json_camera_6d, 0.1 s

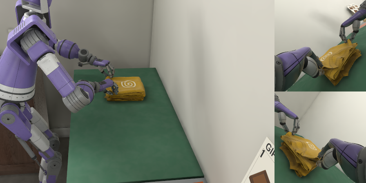R -143 3 1812, 42 55 73, 67 -72 16, 3, tips 15 37 125, 21 55 126, 4 56 125, -12 53 122. L -175 -98 1991, 50 83 24, -78 32 53, 2, tips 15 -37 125, 21 -55 127, 4 -54 126, -13 -55 121. Base. Camera 985, 4 -87 -50
{"right": {"position": [-0.143, 0.003, 1.812], "rotation": [-0.616, -0.418, 0.668, 0.669, -0.725, 0.163], "gripper": 0.003, "thumb": [0.015, 0.037, 0.125], "index": [0.021, 0.055, 0.126], "middle": [0.004, 0.056, 0.125], "ring": [-0.012, 0.053, 0.122]}, "left": {"position": [-0.175, -0.098, 1.991], "rotation": [-0.370, 0.451, -0.812, -0.784, 0.317, 0.534], "gripper": 0.002, "thumb": [0.015, -0.037, 0.125], "index": [0.021, -0.055, 0.127], "middle": [0.004, -0.054, 0.126], "ring": [-0.013, -0.055, 0.121]}, "base": [0.000, 0.000, 0.000]}

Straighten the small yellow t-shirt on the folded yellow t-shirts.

{"right": {"position": [-0.144, 0.001, 1.814], "rotation": [-0.616, -0.418, 0.668, 0.669, -0.725, 0.163], "gripper": 0.000, "thumb": [0.015, 0.042, 0.124], "index": [0.021, 0.048, 0.125], "middle": [0.004, 0.051, 0.125], "ring": [-0.012, 0.048, 0.122]}, "left": {"position": [-0.176, -0.098, 1.989], "rotation": [-0.370, 0.452, -0.812, -0.784, 0.317, 0.534], "gripper": 0.000, "thumb": [0.015, -0.043, 0.125], "index": [0.021, -0.047, 0.125], "middle": [0.004, -0.048, 0.126], "ring": [-0.013, -0.050, 0.121]}, "base": [0.000, 0.000, 0.000]}
